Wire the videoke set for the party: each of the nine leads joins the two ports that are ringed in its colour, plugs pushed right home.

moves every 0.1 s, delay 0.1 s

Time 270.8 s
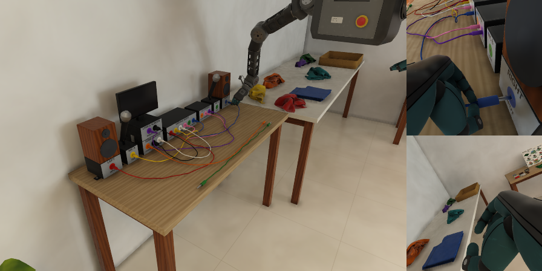C527 R752588619448544573576484563008t518530606i518564608m507543575r490540566e737562481 L549674705462590522545497589000t517464606i519447608m506456566r490458559e584549682

L492498506t502492497
L487496511t502492496i502508496m500499498r500499498
L481493516
L480492517
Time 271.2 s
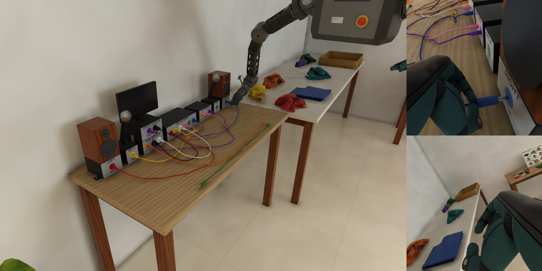C527 R752588619448544573576484563008t518530606i518564608m507543575r490540566e737562481 L547674706463590522545497589000t517463606i520447608m506455564r490457556e584550682

L476489520m500500499
L477488520
L474486523
L474485523
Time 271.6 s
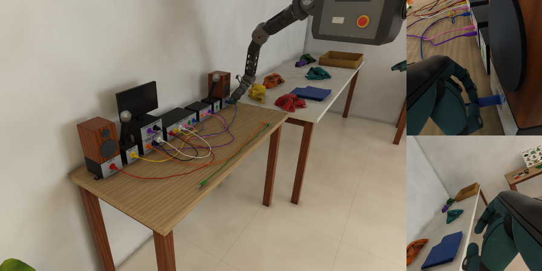C527 R753588618448545573576484563008t518530606i518564608m507543575r490540566e737562481 L545674707464591521544497590000t517463606i522447607m506455563r490457556e584550682

L476486521
L485491513
L494497505
L496498503
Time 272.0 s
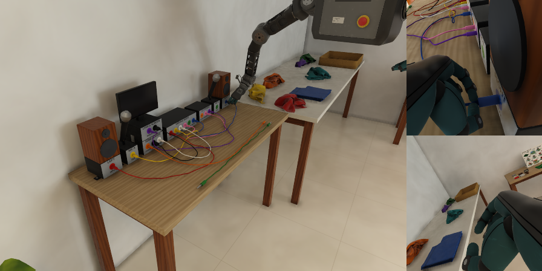C527 R752588619448545573576484563008t518530606i518564608m507543575r490540566e737562481 L545674707462590522544497590000t517463606i522447608m506455563r490457556e584551681

L496498503
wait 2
L497498503
Lt501495497i498504497m500501502r500501502
L498498502t500502500i497497499m500501506r500501505
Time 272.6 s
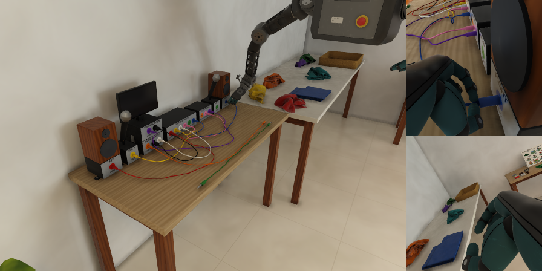C527 R752588619448544573576484563008t518530606i518564608m507543575r490540566e737562481 L545673707462590522545497589000t517463606i522447608m506455563r490457556e584551681

L499497501t500506501i497490500m500501510r500503509
L503489499t501507501i499489500m500501509
L507480495t501507501i498492500r500501505
L513473490t500503500i499497500r500500502
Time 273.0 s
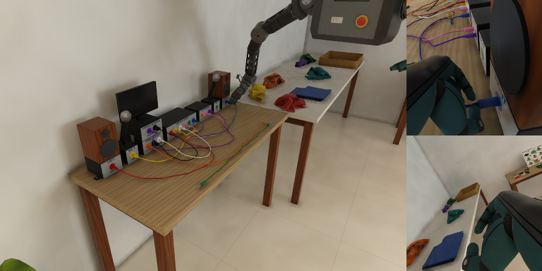C527 R752588619448544573576484563008t518530606i518564608m507543575r490540566e737561481 L546670707462590523545497589007t517469607i519437608m507457573r490460565e582544684

L518473482500502500500t500500499
L518483477500509500500
L515495473500517501500
L516502465500524501500
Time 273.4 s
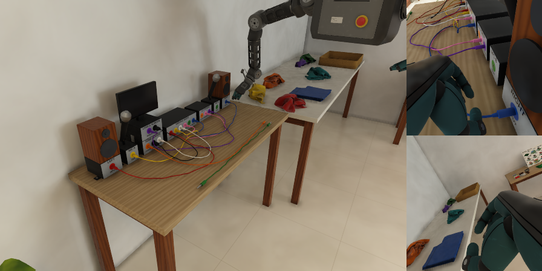C527 R751588620448544573576484563008t518530606i518564608m507543575r490540566e737562481 L553661700464589526553496585008t518470606i518436608m507457574r490460566e580532689

L518504459500528501500
L519504456500529501500
L520504456500529501500
L520504457500529500500
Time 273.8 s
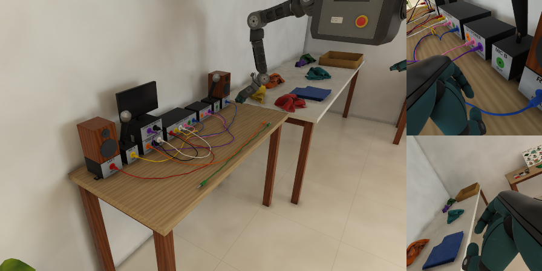C527 R752588619448544573576484563008t518530606i518564608m507543575r490540566e737562481 L561662683476589539582498557008t518470606i518436608m507457574r490460566e578535685

L520504457500529500500
L520504457501529501500
L520504457501529501500
L520504458501530500500
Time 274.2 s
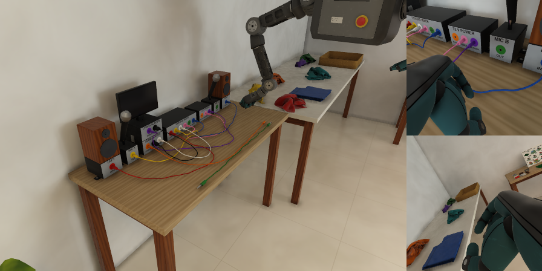C527 R752588619448544573576484563008t518530606i518564608m507543575r490540566e737562481 L571664664493589546598498518008t518470606i518436608m507457574r490460566e575545675

L520504458501530500500
L520504458501529501500
L520504459501529501500
L518504463501528501500
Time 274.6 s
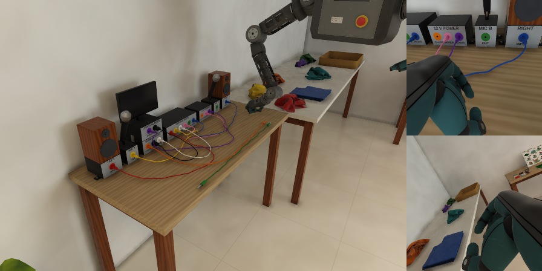C527 R752588619448544573576484563008t518530606i518564608m507543575r490540566e737562481 L580665646513588545597499474008t518470606i518436608m507457574r490460566e576555662

L515505468500524500500
L511512477500517500500
L507520485500509500500
L504523492500504500500
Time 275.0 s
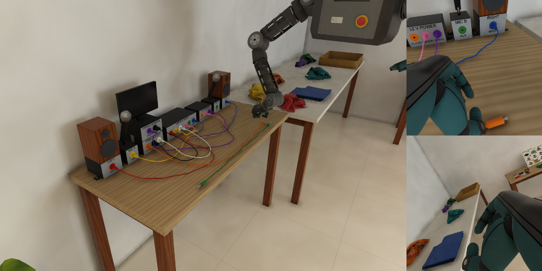C527 R751588619448544573576484563008t518530606i518564608m507543575r490540566e737562481 L587669634526588540584500446008t518470606i518436608m507457574r490460566e578563653

L501521497
L499513501
hold
hold
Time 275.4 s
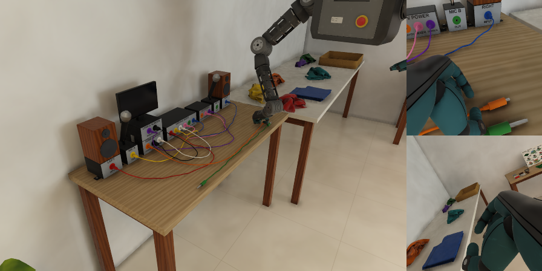C527 R752588619448544573576484563008t518530606i518564608m507543575r490540566e737562481 L588677633527588539583500444008t518470606i518436608m507457574r490460566e581566650

hold
L504507505500498500500t500495500i501505500
L508513509500497501500
L508515508500497501500i501505500
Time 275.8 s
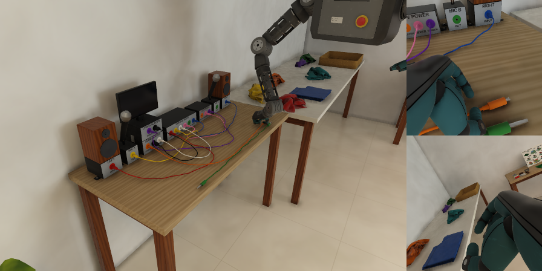C527 R751588619448544573576484563008t518530606i518564608m507543575r490540566e737562481 L589679634526588540584500446005t518468606i518438608m507457574r490460566e582568650

L503512503500497500500i500505500
L502508502i500505500
L502504500t499504501
Li500504501
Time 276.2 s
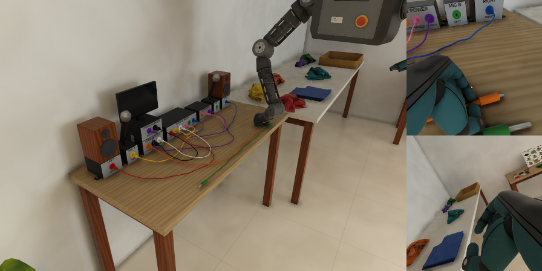C527 R751588619448544573576484563008t518530606i518564608m507543575r490540566e737561481 L589682636524588540586500448000t518464605i519444607m507457574r490460566e583569649

Li500504501
hold
Lt499499501i500499500
Lt499497500i500501499m500500498r500500498
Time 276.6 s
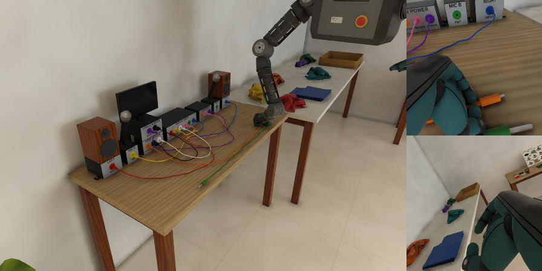C527 R751588620448544573576484563008t518530606i518564608m507543575r490540566e737562481 L589682636524588541586501448000t518466605i519448607m507457574r490460566e583569649

Lt500496500i501502499m500500497r500500497
Lt500497500m500500497
Li501503500m500500497r500500497
Li500504499m500500497r500500497
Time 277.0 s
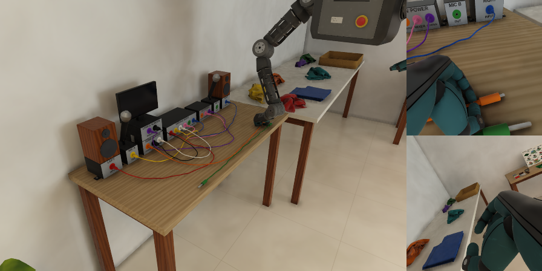C527 R751588619448544573576484563008t518530606i518564608m507543575r490540566e737562481 L590682636524588540586500448000t519464605i520447606m507457571r490460563e583569649

L502501501
L502499501t499497500m500500497r500499497
L502495500
L501489500t500496499m500500497r500499497
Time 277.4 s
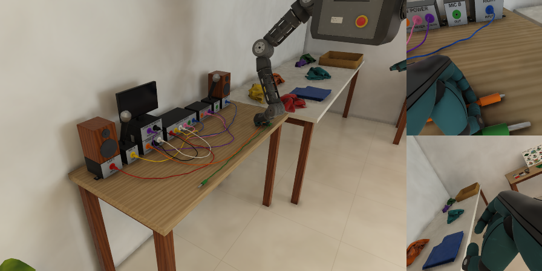C527 R752588619448544573576484563008t518530606i518564608m507543575r490540566e737562481 L590681636524588540586500448000t518464606i519448607m507457567r490459559e583568650

L499485500t500497499i501503499m500500497r500499498
L499484500t500498499i500502499m500499499r500499499
L500485499m500499501r500500501
L500490500r500500502
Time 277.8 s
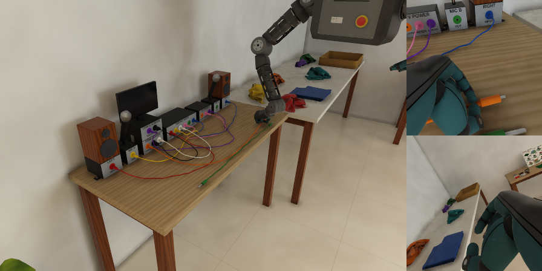C527 R752588619448544573576484563008t518530606i518564608m507543575r490540566e737562481 L590675636524588540586500448000t518464606i519448608m507456565r490458557e580565653

Lm500500502r500501502
hold
hold
L500500500
L500498500
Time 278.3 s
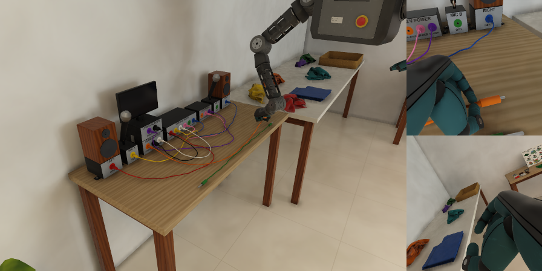C527 R752588619448544573576484563008t518530606i518564608m507543575r490540566e737562481 L590674636524588540586500448000t518464606i519447608m507456567r490459559e580564653

L499488500
L496479500500499500500
L487481500500493499500
L477488500501485498500
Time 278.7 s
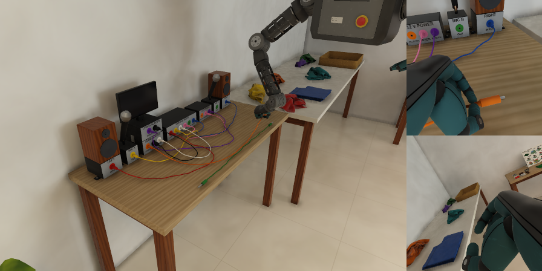C527 R752588619448544573576484563008t518530606i518564608m507543575r490540566e737562481 L587667636523588541588500452000t518464606i519447608m507456567r490459559e577560656

L465494500502477496500
L455497501502473496500
L451498501501470496500
L451498502501470496500t500497499i501503499
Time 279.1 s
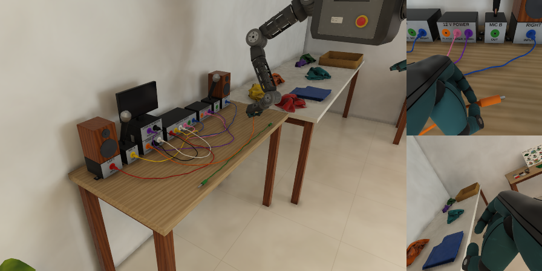C527 R752588619448544573576484563008t518530606i518564608m507543575r490540566e737562481 L570665636510586550599495488000t518464606i519447608m507456567r490459559e573554657

L452498502501470496500i501504498m500500499r500499499
L452498502502470496500t500496498i501505498m500500498
L452498502502469495500t501495497i501505497r500499498
L451497502501469495500t501494497i501506497m500499498r500499498
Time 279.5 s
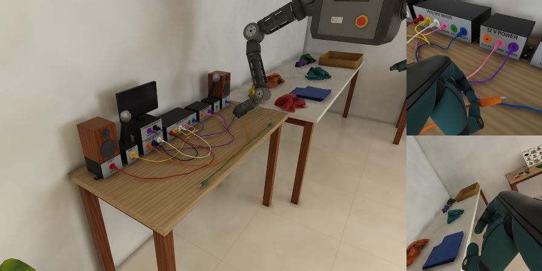C527 R752588619448544573576484563008t518530606i518564608m507543575r490540566e737562481 L548664636492585553594488532000t518464606i519448608m507456565r490458558e570547662

L451497503501470496500t501493497m500499498r500499498
L452498503501470496500
L455498502501471496500i501507496
L458498503501473496500m500500499r500500499
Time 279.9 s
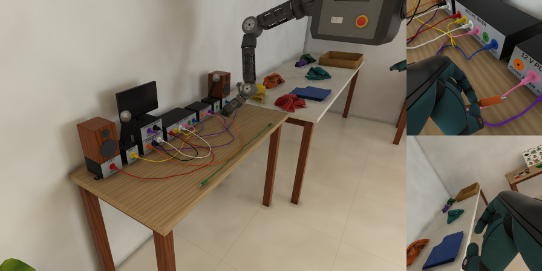C527 R752588619448544573576484563008t518530606i518564608m507543575r490540566e737562481 L527663637475584548570482569000t518464607i520448608m507455564r490457556e568540667

L464502505500478496500
L470508507500485497500
L476515509500493499500
L479519509t500493497i499506496
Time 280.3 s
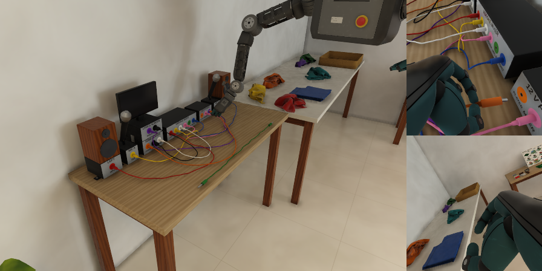C527 R751588619448544573576484563008t518530606i518564608m507543575r490540566e737562481 L513666639468585542551479583000t518464607i521448608m507455563r490457556e568541666

L483519510t500494497
L487516509t501493497
L493509505t501494497
L498503502500499500500t501496498i501504498m500500501r500500501
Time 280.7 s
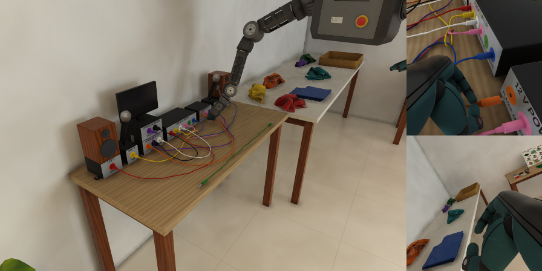C527 R752588619448544573576484563008t518530606i518564608m507543575r490540566e737562481 L507673643468585542551479583000t517464607i519448608m507455563r490457556e570548662

Lm500500502r500501502
Lm500501503r500501503
hold
hold
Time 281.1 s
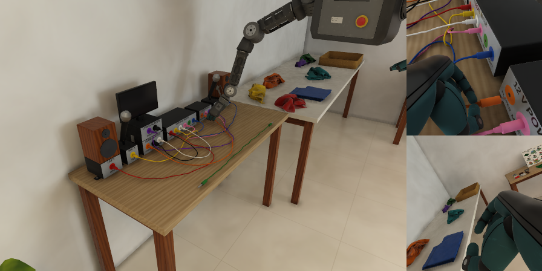C527 R752588619448544573576484563008t518530606i518564608m507543575r490540566e737562481 L507673643467585541551479584000t517464607i519448608m507456565r490458558e571548662

L496499501498500499500
L493499502497499498500
L492499504499499498500
L493499504
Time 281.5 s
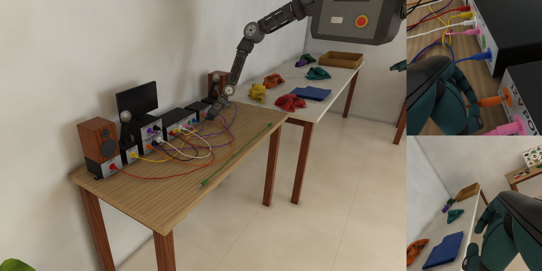C527 R752588619448544573576484563008t518530606i518564608m507543575r490540566e737562481 L505673644469587539550480584000t517464607i519448608m507456566r490458559e571548663

hold
Lm500500501
Lt501495498i501505497
Lm500499499r500500499
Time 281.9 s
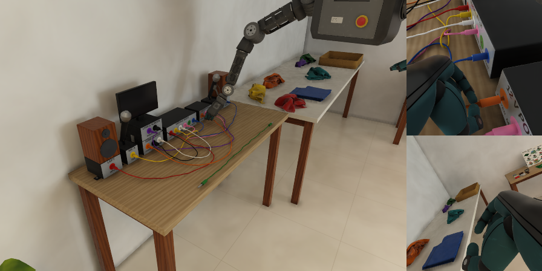C527 R752588619448544573576484563008t518530606i518564608m507543575r490540566e737562481 L504673644469587539549479585000t517464607i520448608m507456566r490458558e571548663

Lt501494497i501506496m500499498
L498499502t501492496i501507495r500499498
L496498504t501491496i501508495m500500498
L493497507
L488495513t502491495r500500499
L484493517i502509495
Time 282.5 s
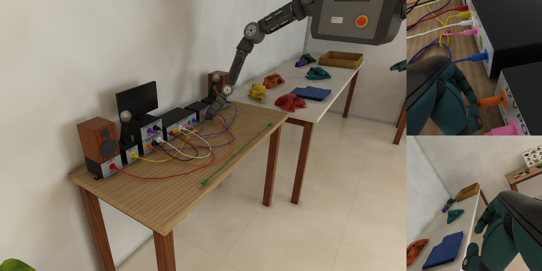C527 R752588619448544573576484563008t518530606i518564608m507543575r490540566e737562481 L503673645470587539549479585000t516464607i519448608m507455563r490457557e572549664

L480491520
L478489524
L477488524
L479488522
